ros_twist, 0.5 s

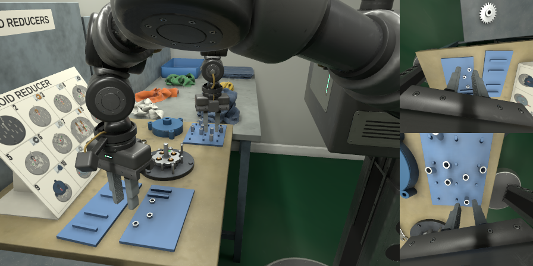R 428 -154 908, 0 0 -100, -95 -31 0, 27. L 520 331 967, 0 0 -100, 96 -28 0, 26. Base. Camera 300 713 1306, 17 -89 -43, -98 -19 0

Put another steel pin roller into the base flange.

right_twist: {linear: {x: -0.002, y: 0.002, z: -0.015}, angular: {x: 0.00, y: 0.00, z: 0.00}}
right_gripper: {position: 0.024}
left_twist: {linear: {x: 0.000, y: 0.000, z: 0.000}, angular: {x: 0.00, y: 0.00, z: 0.00}}
left_gripper: {position: 0.026}
cmd_vel: {linear: {x: 0.000, y: 0.000}, angular: {z: 0.000}}
